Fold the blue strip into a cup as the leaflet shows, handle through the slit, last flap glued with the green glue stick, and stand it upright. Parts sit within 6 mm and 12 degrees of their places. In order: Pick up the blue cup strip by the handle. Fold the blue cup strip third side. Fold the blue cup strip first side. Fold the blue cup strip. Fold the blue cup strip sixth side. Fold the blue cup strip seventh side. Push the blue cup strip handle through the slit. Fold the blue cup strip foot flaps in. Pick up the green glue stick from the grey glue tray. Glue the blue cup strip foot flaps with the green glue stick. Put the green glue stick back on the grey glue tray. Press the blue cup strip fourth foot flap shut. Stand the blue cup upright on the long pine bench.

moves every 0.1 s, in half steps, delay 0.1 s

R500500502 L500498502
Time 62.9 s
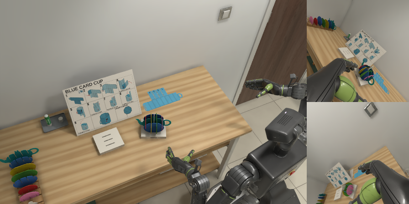C551 R640814523405517473476520595096t515488623i521606624m504606625r487607622l472604602e738848549 L545850449516534593599490486096t515512623i521394624m504394625r487393622l472396602e567903375

R500496502 L500496502
R500488502e500488500 L500488502e500488500
R500476502e500476500 L500476500e502476500
R500464502e500464500 L500464502e502466500
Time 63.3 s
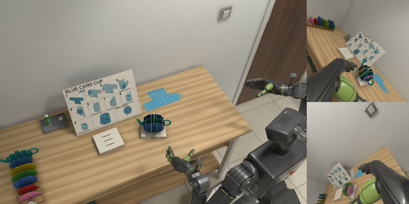C551 R640812523405517473476520595096t515488623i521606624m504606625r487607622l472604602e737847550 L545848449516534593599490486096t515512623i521394624m504394625r487393622l472396602e567902375

R500456502e498458500 L500456502e498456500
R500448502e494452501 L500446502e490448499
R500452502e496454501 L500450502e494452499
R500456502e498456500 L500456502e498456498
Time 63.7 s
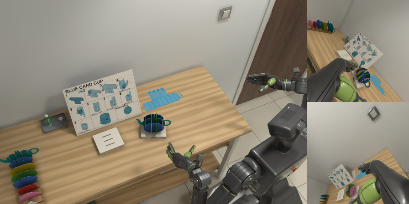C551 R640802523405517473476520595096t515488623i521606624m504606625r487607622l472604602e737838550 L545838449516534593599490486096t515512623i521394624m504394625r487393622l472396602e566892375

R500460502e500460500 L500460502e502462500
R500460500e500460500 L500460500e502462502
R500458500e500458500 L500458502e500460500
R500462502e500462500 L500460502e500460500
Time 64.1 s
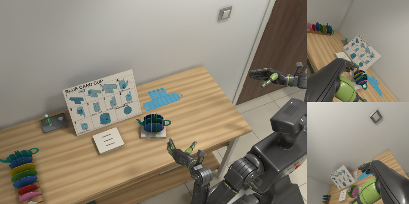C551 R640793523405517473476520595096t515488623i521606624m504606625r487607622l472604602e737829550 L545829449516534593599490486096t515512623i521394624m504394625r487393622l472396602e566883375

R500462502e500462500 L500460502e500460500
R500458502e500460500 L500458500e500460500
R500460502e502460500 L500460500e502462502
R500458502e500460500 L500458502e502460502
